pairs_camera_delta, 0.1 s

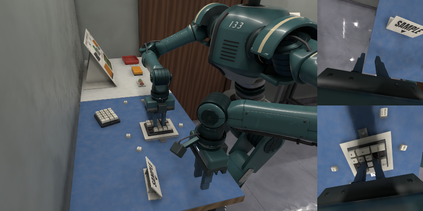R 2 76 870, -2 87 50, 97 -11 23, 22. L 111 189 544, -3 86 50, -26 -49 83, 30. Base. Camera 540, 3 -87 -50

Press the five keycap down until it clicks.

R: position x=+0 y=-3 z=-2 rotation rx=+0.0 ry=+0.0 rz=+0.0 grip=+10 | base forward=+0 left=+0 turn_left=+0.0
